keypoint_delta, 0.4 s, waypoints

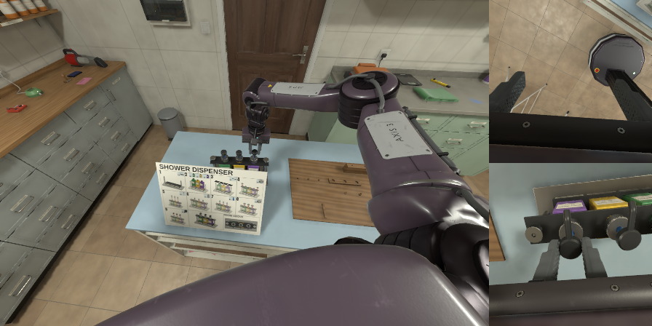R 47 551 497, 0 100 0, -100 0 6, 27. L -541 291 38, 0 100 0, 95 0 30, 110. Base. Head -17 52. Camera 749, 0 79 61, 100 0 0

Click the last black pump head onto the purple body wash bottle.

R500504499473499501526500498 B500500500 E501500
